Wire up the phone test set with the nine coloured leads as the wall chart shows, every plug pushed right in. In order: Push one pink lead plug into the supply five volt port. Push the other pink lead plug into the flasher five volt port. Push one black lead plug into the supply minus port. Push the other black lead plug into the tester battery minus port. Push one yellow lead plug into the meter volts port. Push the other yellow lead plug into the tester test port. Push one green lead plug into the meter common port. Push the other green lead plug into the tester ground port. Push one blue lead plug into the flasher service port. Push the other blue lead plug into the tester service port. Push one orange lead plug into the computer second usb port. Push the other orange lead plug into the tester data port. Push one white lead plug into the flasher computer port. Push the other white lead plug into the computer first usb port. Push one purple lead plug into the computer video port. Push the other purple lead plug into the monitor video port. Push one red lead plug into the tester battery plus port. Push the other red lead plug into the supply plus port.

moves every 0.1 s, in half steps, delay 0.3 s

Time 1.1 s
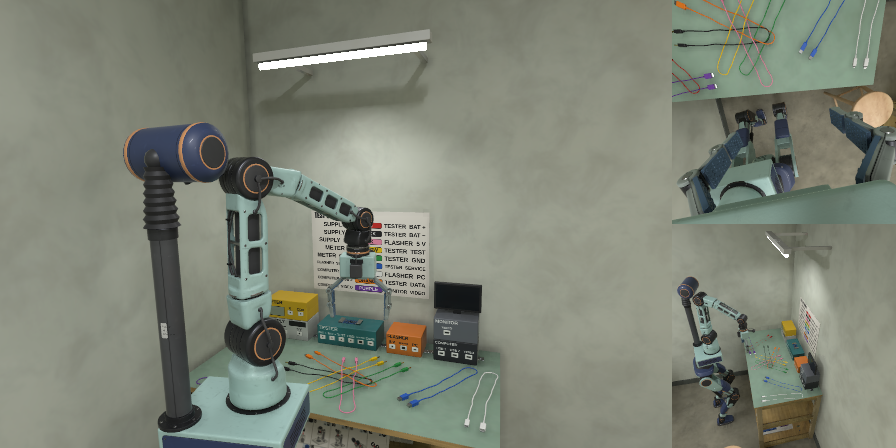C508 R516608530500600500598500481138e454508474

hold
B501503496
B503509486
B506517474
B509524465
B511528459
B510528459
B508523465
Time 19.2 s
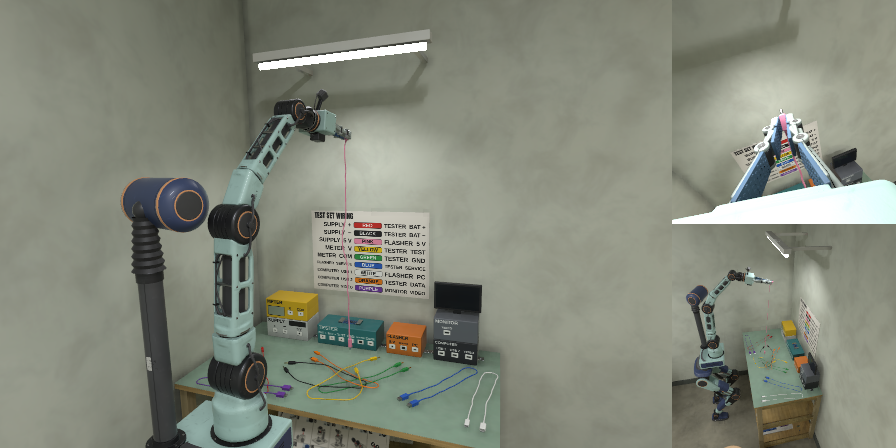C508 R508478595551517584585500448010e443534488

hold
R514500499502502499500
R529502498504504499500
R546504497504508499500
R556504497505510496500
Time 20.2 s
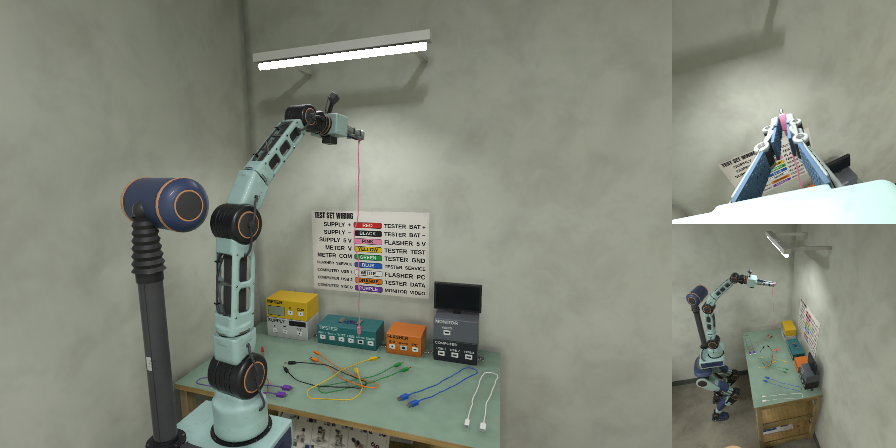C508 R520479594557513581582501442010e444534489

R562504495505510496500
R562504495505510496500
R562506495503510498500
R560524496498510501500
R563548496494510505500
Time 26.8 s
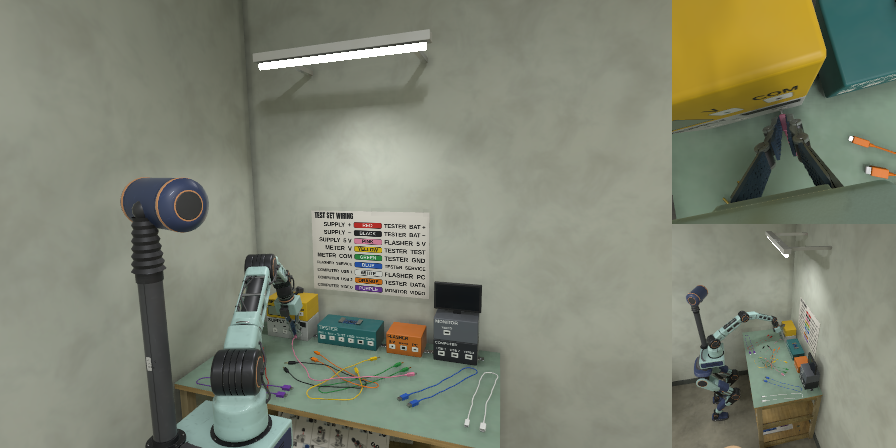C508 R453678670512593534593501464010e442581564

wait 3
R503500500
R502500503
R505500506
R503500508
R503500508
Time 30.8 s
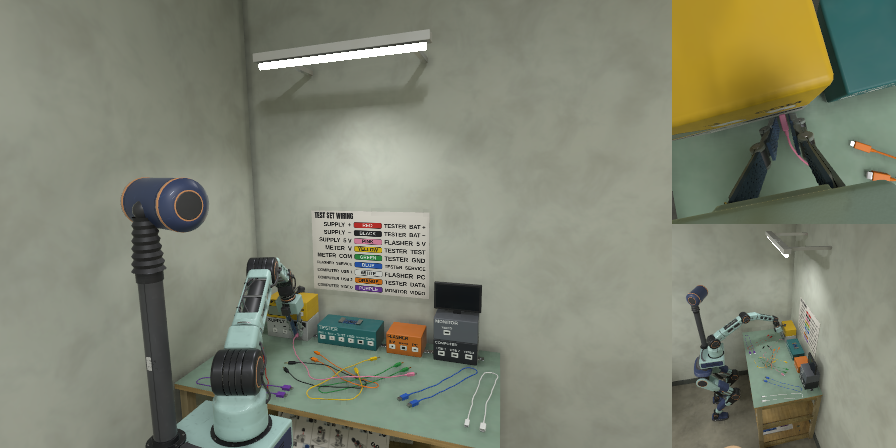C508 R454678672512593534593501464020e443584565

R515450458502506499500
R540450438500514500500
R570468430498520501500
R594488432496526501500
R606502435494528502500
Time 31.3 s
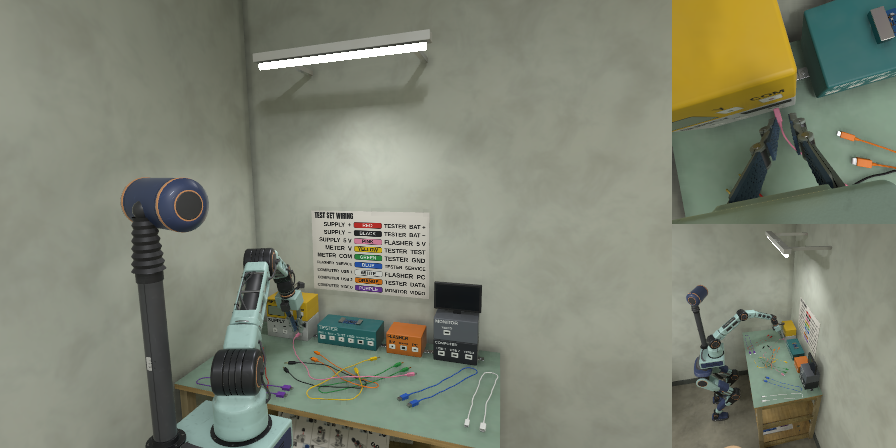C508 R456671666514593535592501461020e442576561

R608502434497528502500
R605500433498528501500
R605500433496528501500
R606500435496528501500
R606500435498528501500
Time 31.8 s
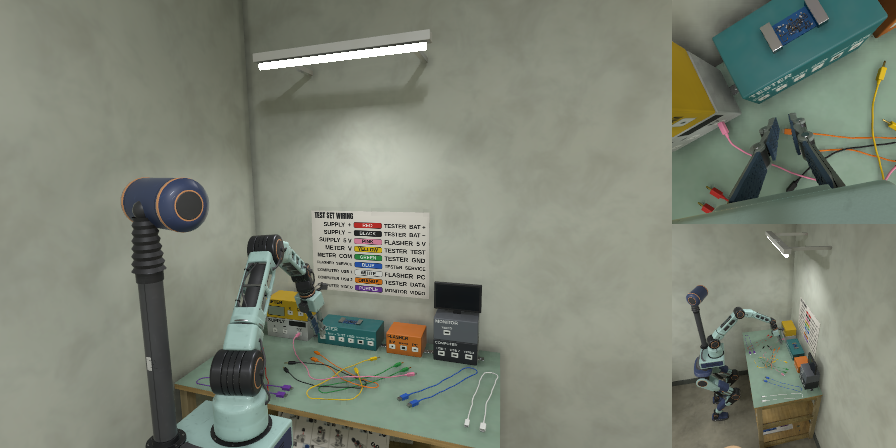C508 R484668645520594528579502438020e450562550

R604500434498528501500
R605500436497528502500
R606500438497528502500
R605500436498528501500
R605500436498528501500
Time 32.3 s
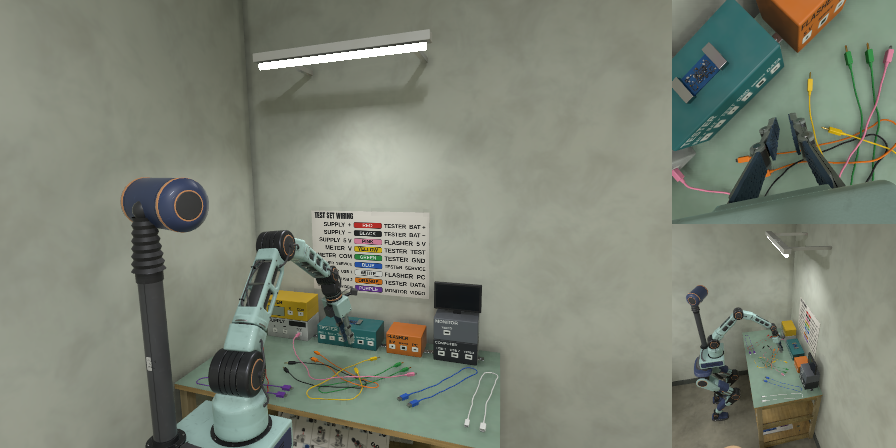C508 R513668628525595520560501420020e459560545

R605500436498528501500
R606500435498528501500
R605502436498528501500
R599508441498526501500
R591516444498522501500
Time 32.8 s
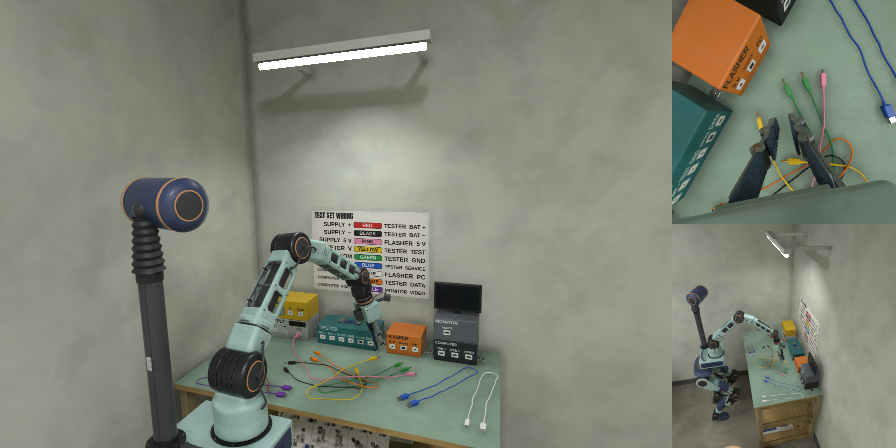C508 R542668610527595512537501407020e471562542

R557528463500514500500
R523536484
R503526500499502498500
hold
R498500501
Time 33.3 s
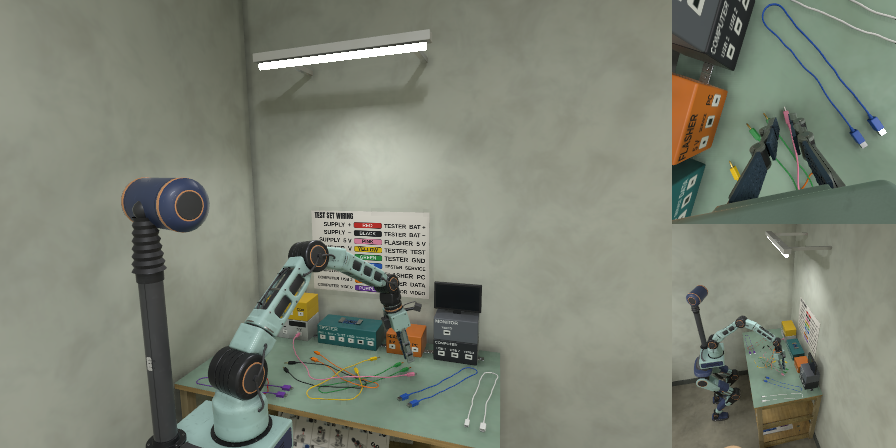C508 R561673598527596507521501402020e481567542

hold
hold
R501500502
R503500500
R521506501501500507500
R542514505498498514497
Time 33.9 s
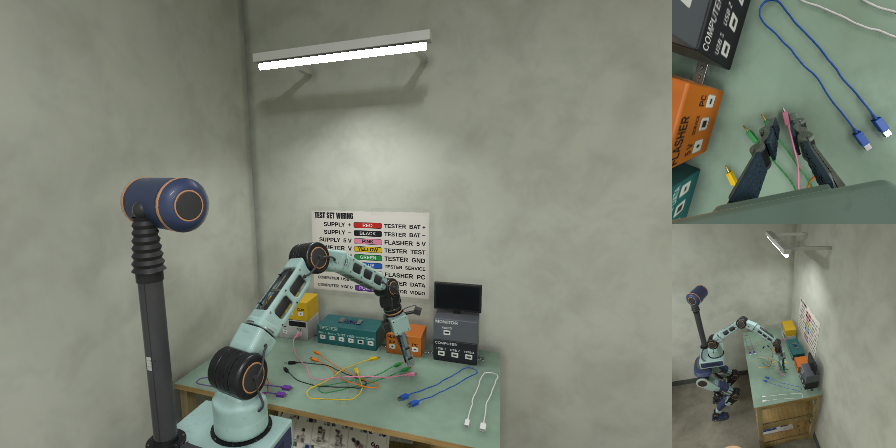C508 R561675598528596506520500402020e481569543

R548530506497498515500
R539540505498500514500
R522540503499500508500
R507534499
R489520499
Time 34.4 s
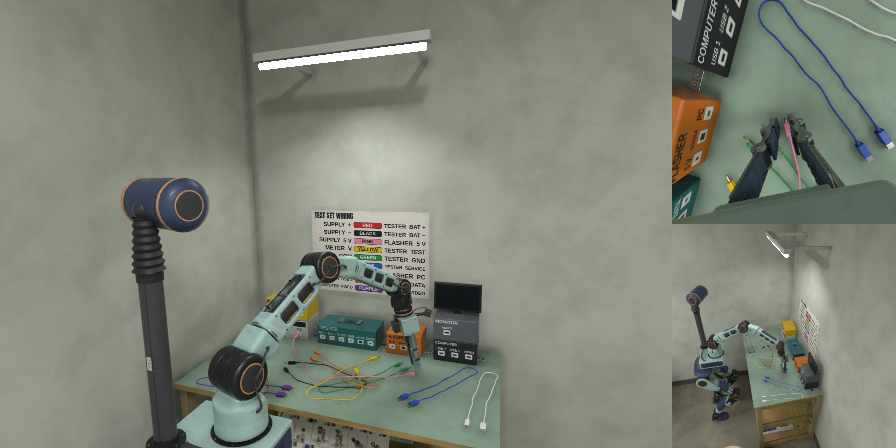C508 R569679599519598505521501402017e493582544

R476508496
R469500493
R468500492
R471500492
R475500494
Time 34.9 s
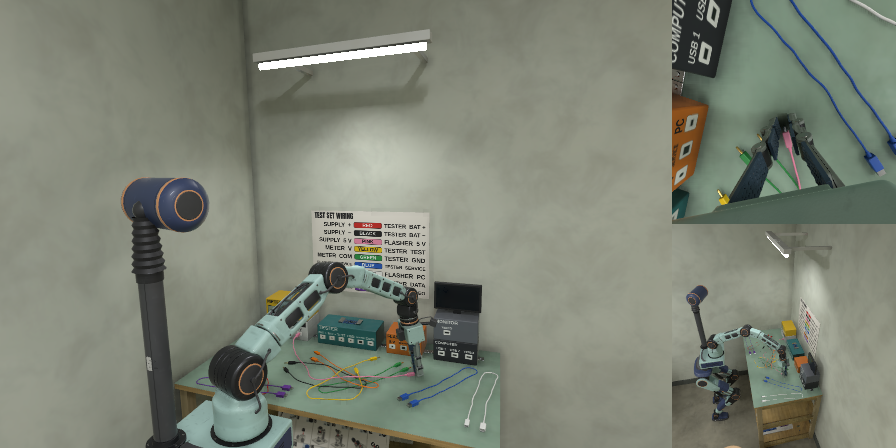C508 R569685599516599504521501402017e494583544

R482500496
hold
hold
hold
R497500500503500488500
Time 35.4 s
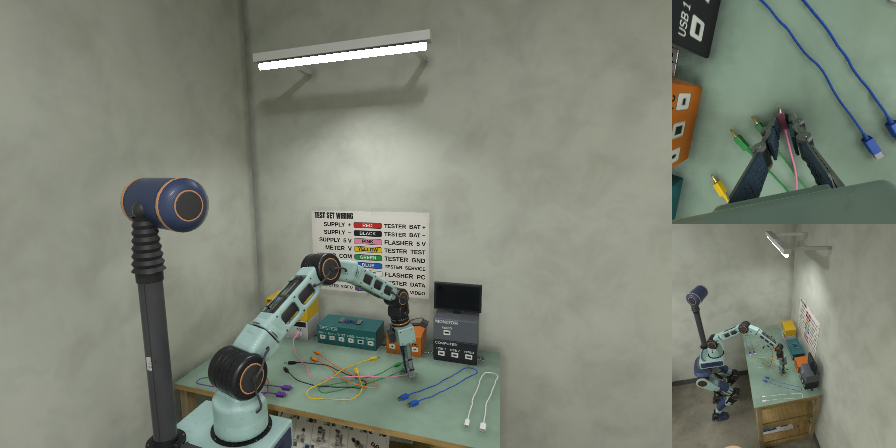C508 R561685597517598505521501402017e489577544

R494500502504498476500
R492496503504498482500
hold
R502500499
hold
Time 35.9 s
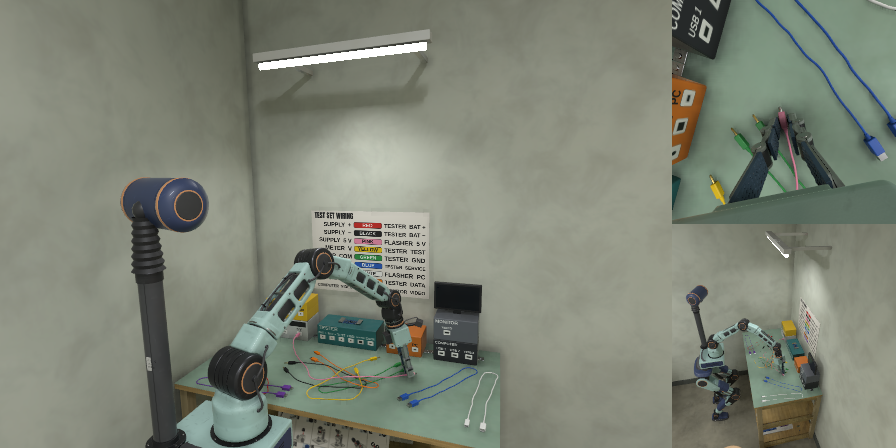C508 R560685598527596507522501402017e484574545

R498500501500500500483
hold
R500500500
hold
hold
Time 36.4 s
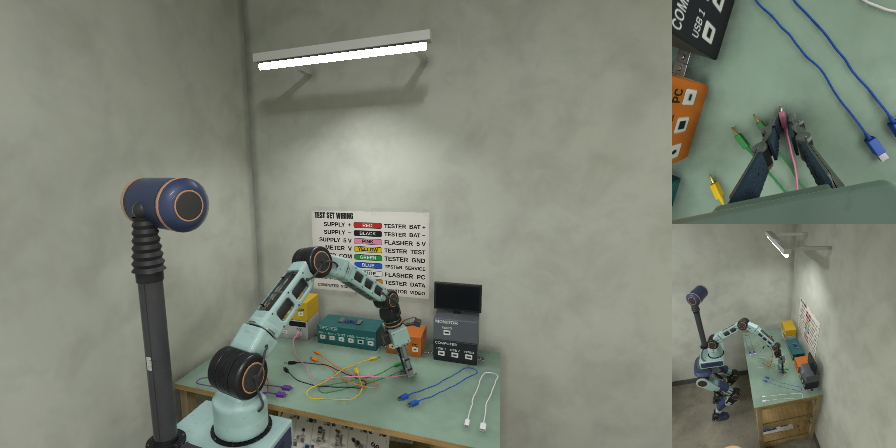C508 R560685598528596507522501402011e483573545

hold
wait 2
R500478500
R498452504500498500500
R488434517500480500500
R477436536500460500500
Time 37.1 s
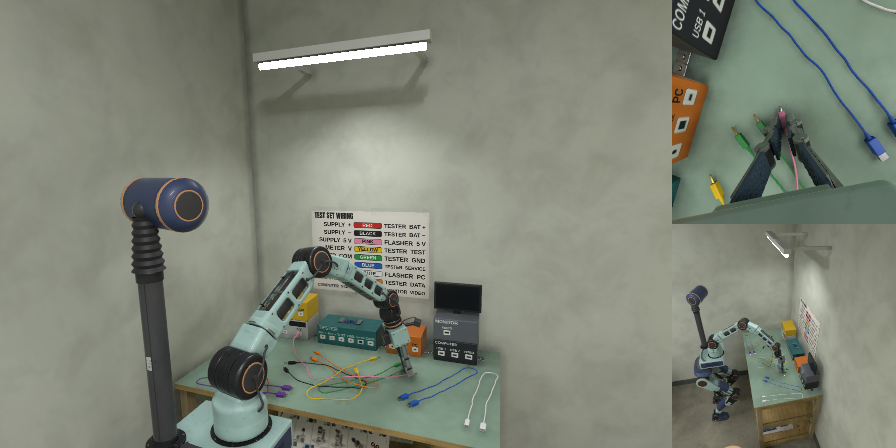C508 R560685598528596507522501402010e483573545

R470458549500446500500
R464482558500436500500
R463496559500432500500
R463498559501434502500
R465500563501434502500
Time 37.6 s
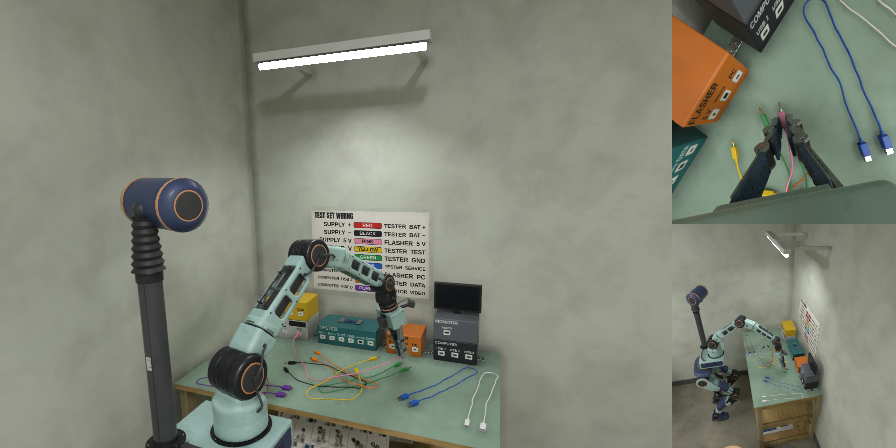C508 R554671608524596517557500418010e482566539

R468504563501436502500
R484522561501456502500
R503540556503478500500
R510540548
R513524536
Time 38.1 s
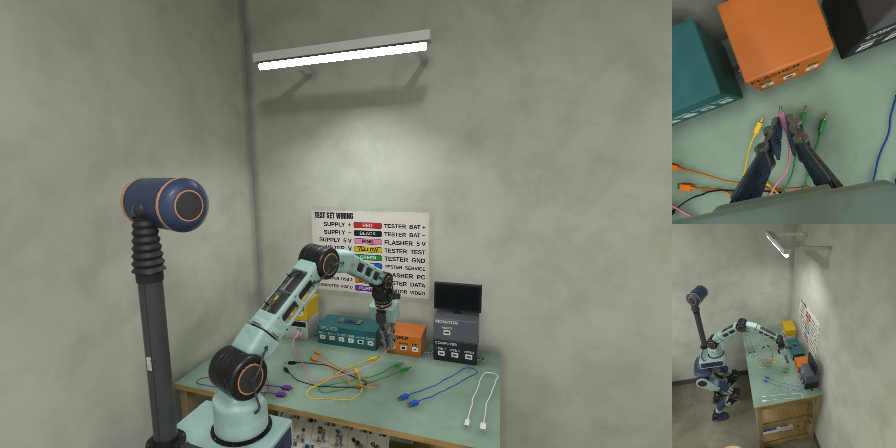C508 R546671623511596527591501459010e488570538

R509510521
hold
R501500502
hold
hold
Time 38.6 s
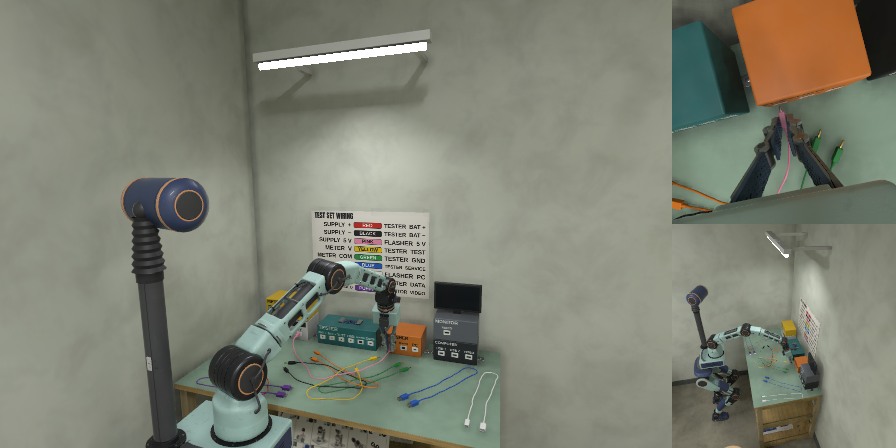C508 R548678632509596528593501464010e493583545

hold
hold
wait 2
R503500500
R504500505
R505500509
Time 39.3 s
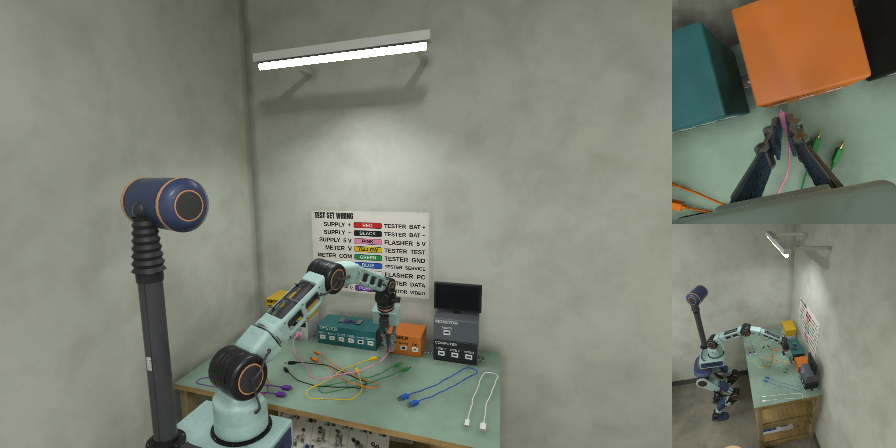C508 R549678632510595528593501464010e493583545

R504500512499500498500
R504500512
R507500515
R506500518
R508500519
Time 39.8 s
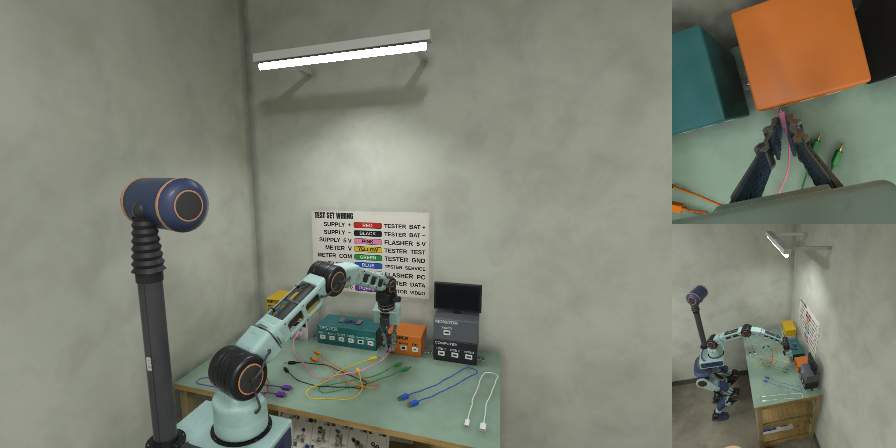C508 R549678633510596527593501464010e493585546

R508500524
R508500519
R506500518
R505502516
R504502512
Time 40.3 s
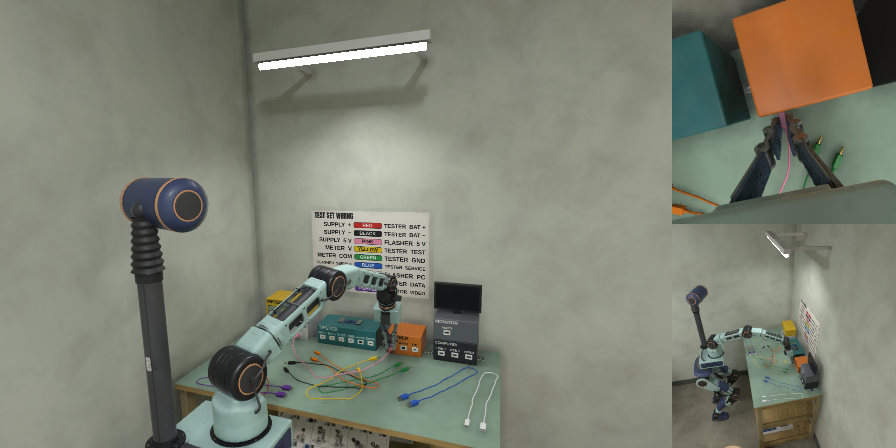C508 R550678635509596526593501464010e493590548

R502500506
R501500502
R500500500
R499500498
R499500498
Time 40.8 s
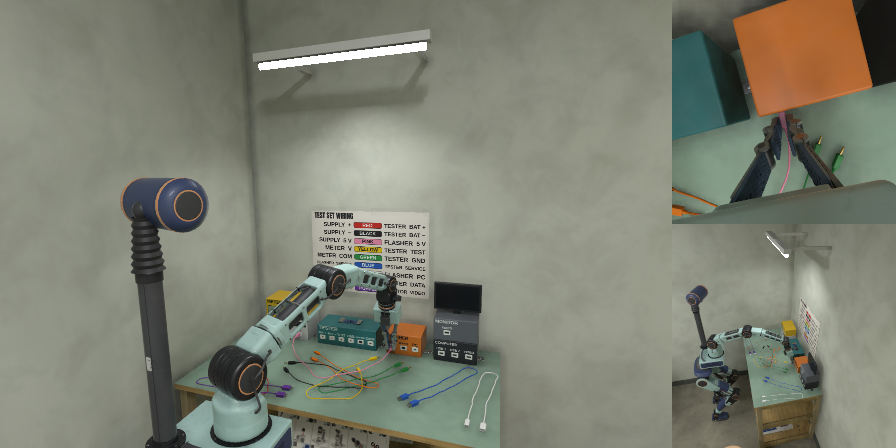C508 R550678635510596527593501464010e493588548

hold
hold
R499500498498500501510
hold
hold
hold
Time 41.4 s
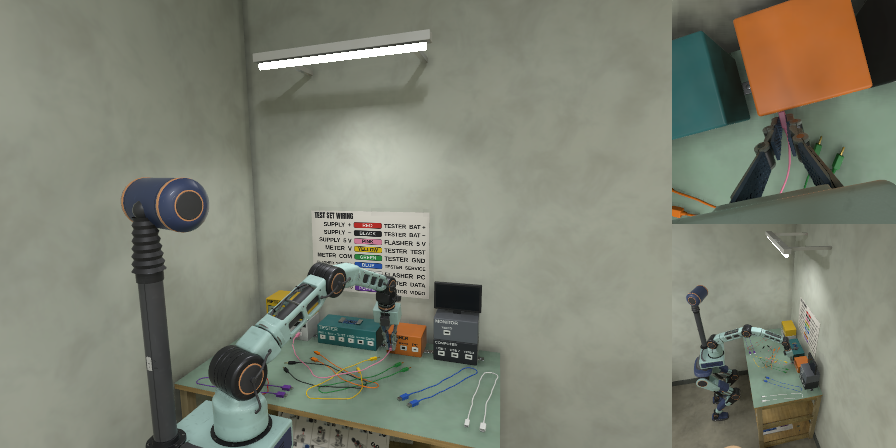C508 R550678635510595528593501464010e493586547

R498492494
R495476484
R478458472502496499500
R449450461503488500500
R422456459503480500500
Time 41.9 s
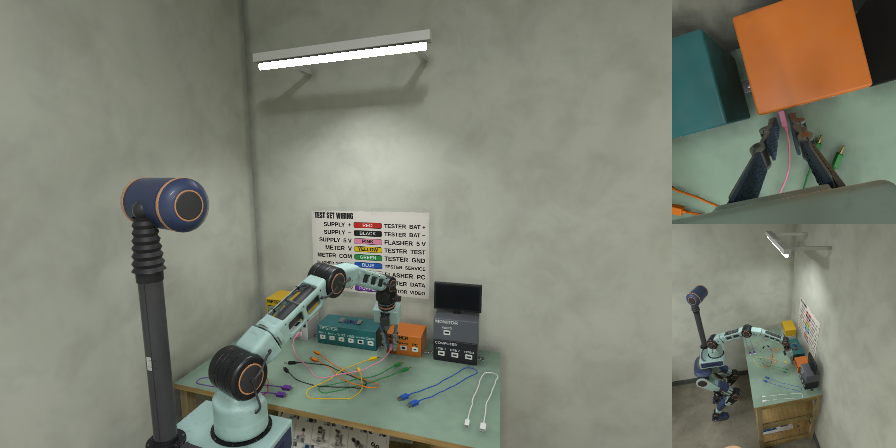C508 R550678634510596527593501464020e493586547

R400478466500474500500
R382496473500468500500
R378502476501464502500
R381500474503464500500
R382500475501466502500
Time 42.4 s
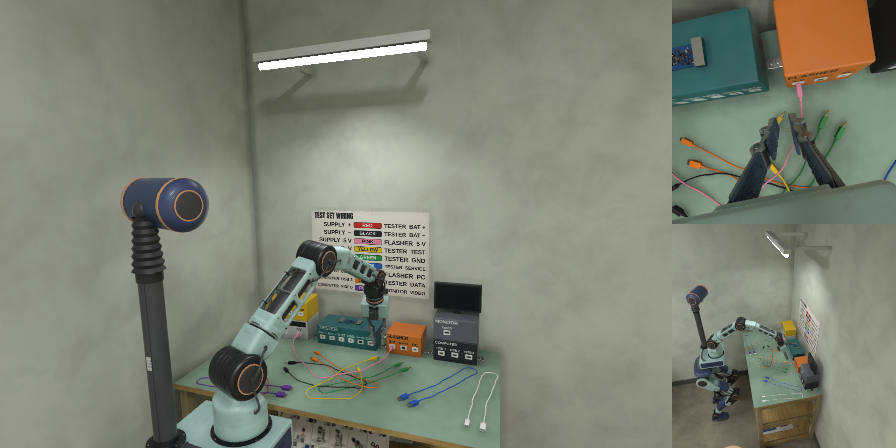C508 R534668625507595530597500477020e486566536

R382500475501466502500
R382500475502466503500
R384500474502466503500
R382500475501466502500
R380500477501466502500
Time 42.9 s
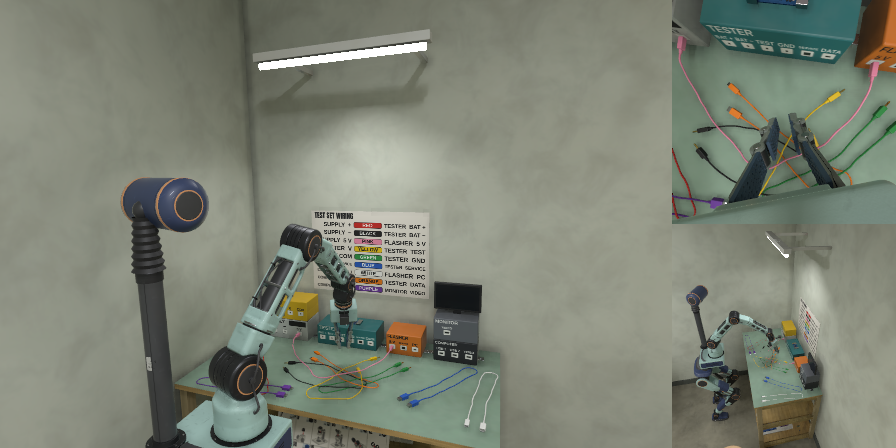C508 R501668619497594534600499509020e477553527

R380502477502464503500
R385506476502466503500
R394512478502470503500
R414522484500474503500
R458534492500486503500
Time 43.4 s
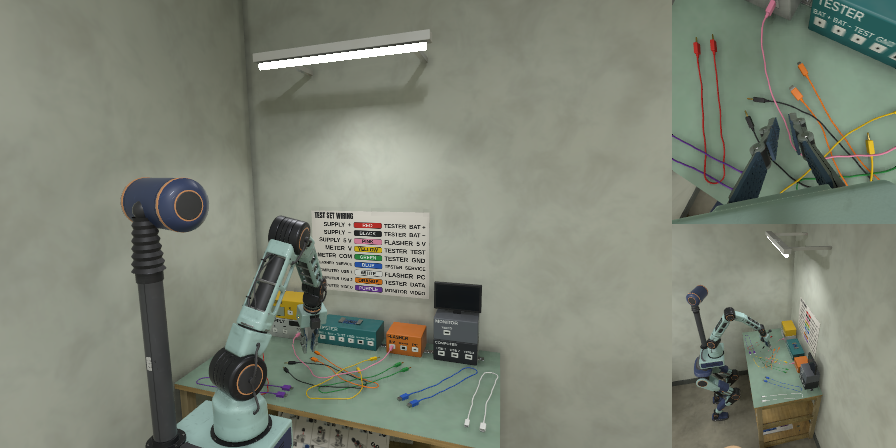C508 R468668612486593534591499541020e470547521

R488534497
R500518500
R500504500
hold
hold
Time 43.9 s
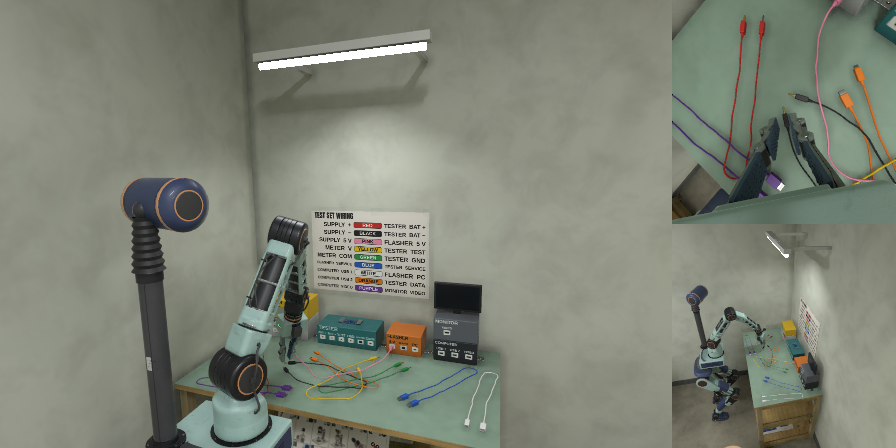C508 R451674609479593531583500556020e470548524

R501526502499504498500
R501550502499506498500
R500552500
R502536499
R500520500
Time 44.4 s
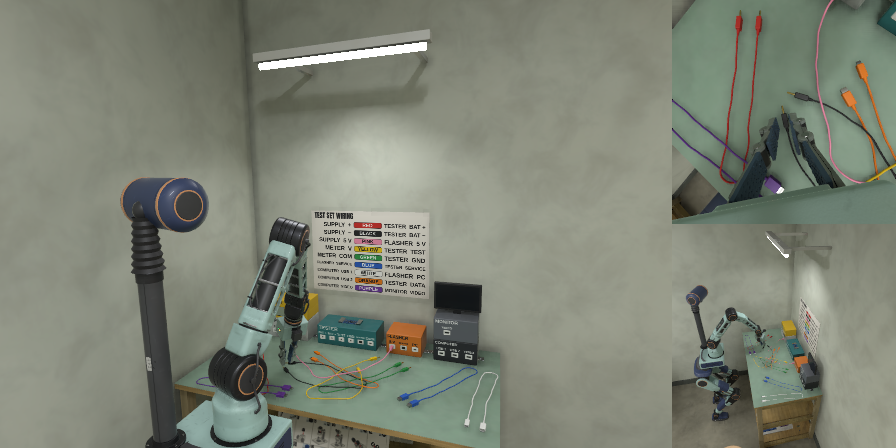C508 R451678609480593531584500554020e470549525

R500506500500500500480
hold
hold
R499502498
hold
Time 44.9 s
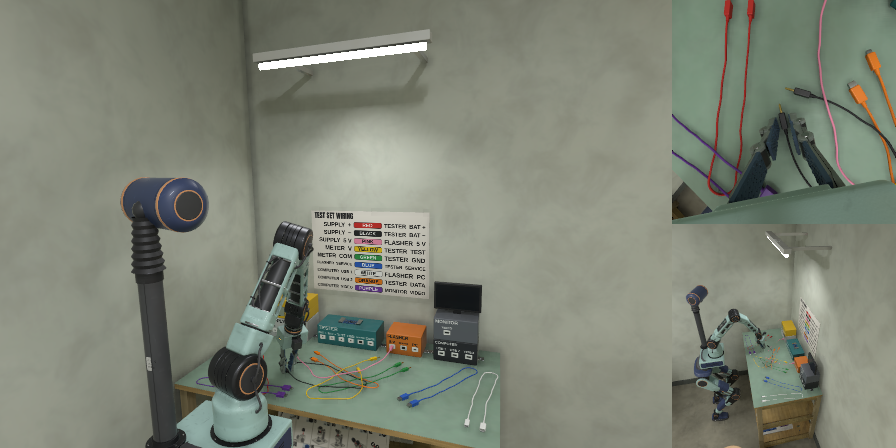C508 R451685609480593531584500554019e472553530

hold
R500498500
R500478500
R503450500500502500500
R513418497500510500500
R528394496500518500500
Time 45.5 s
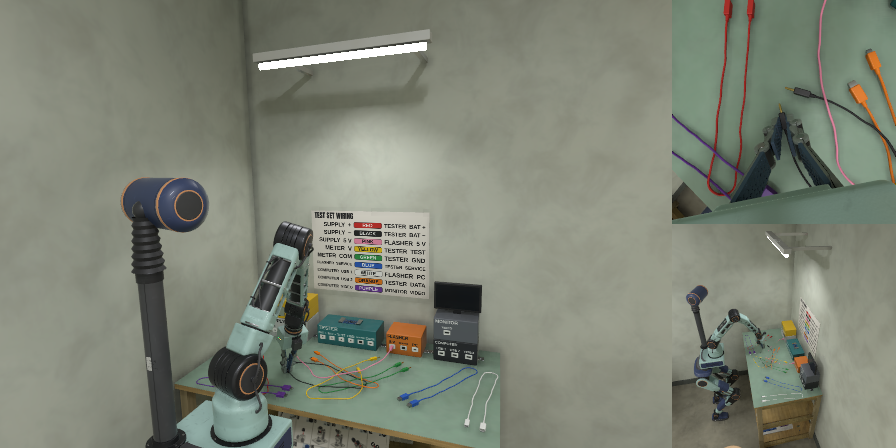C508 R451685609480593531584500554010e471552529

R545384493500528500500
R558382490500538500500
R565378490498542501500
R565378490498542501500
R567380491500542500500
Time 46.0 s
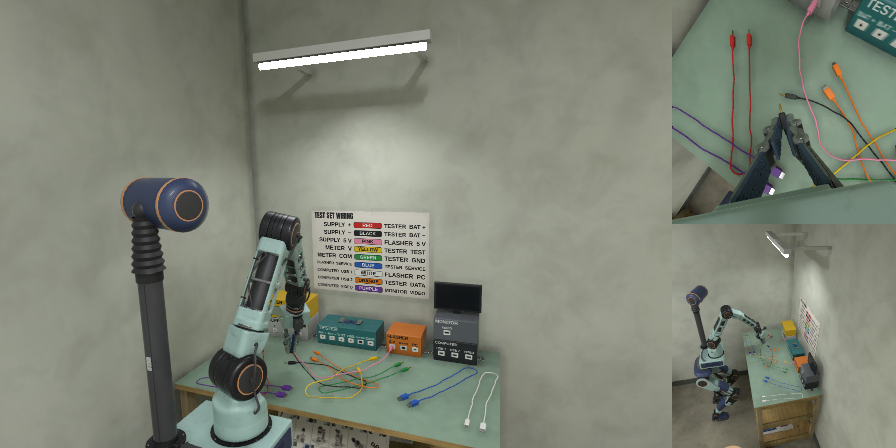C508 R457663608484593534591500542010e463543515

R567376491500540500500
R562378492499538498500
R562378492499536498500
R561374493500534500500
R559376492500532500500
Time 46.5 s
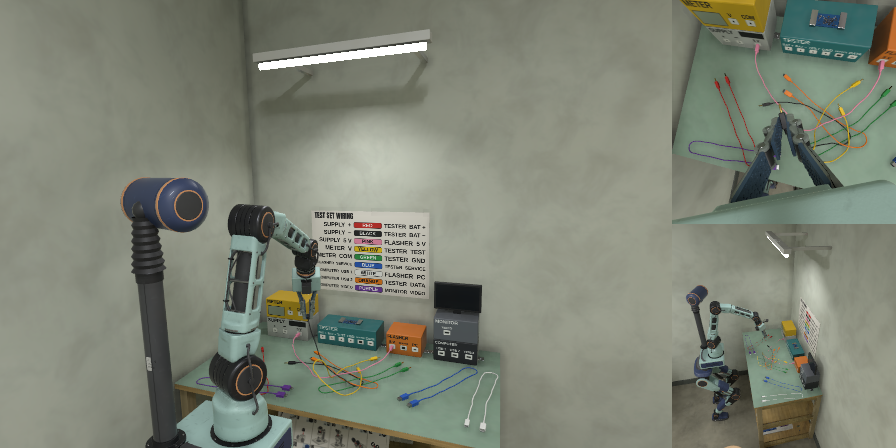C508 R476626604499593538600500501010e448535498

R559376492500532500500
R558374493500530500500
R553374494503528498500
R546374494506524495500
R535380496511520494500
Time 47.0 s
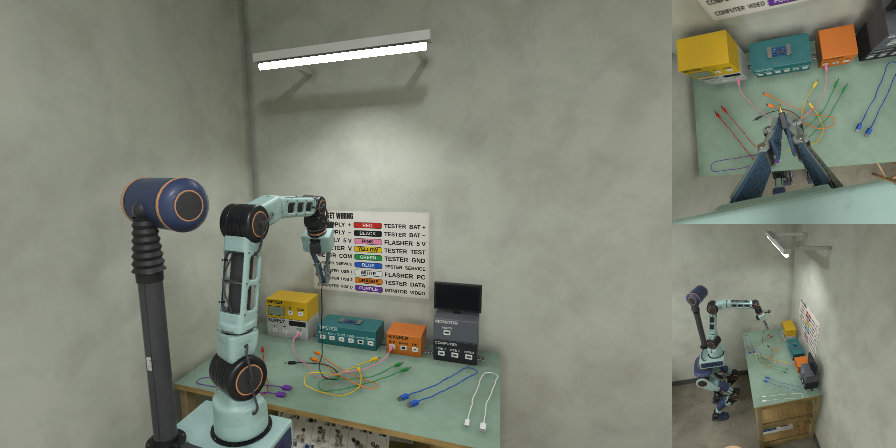C508 R490595602509593536596501473010e448535496

R529380498515516493500
R520382497518510491500
R513386497521506488500
R506388498525504486500
R502392499526502485500
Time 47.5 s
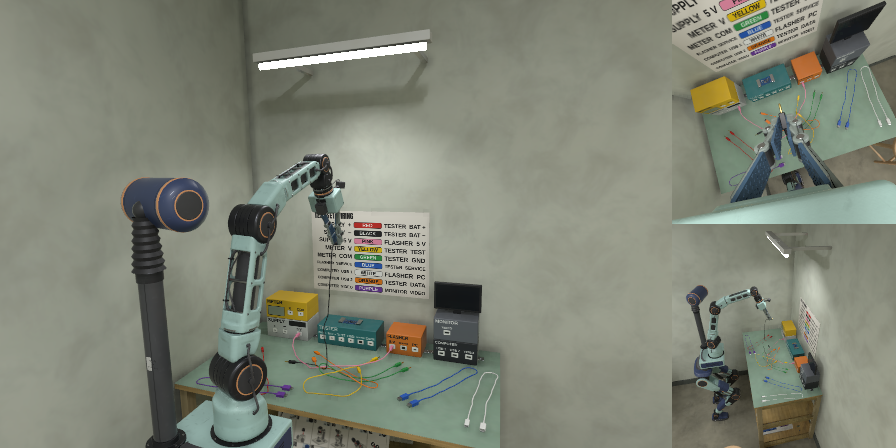C508 R501562600520589540589501454010e451536500

R499394498528500483500
R499394498529500485500
R499396498529500485500
R499400498531500484500
R499404498529500482500
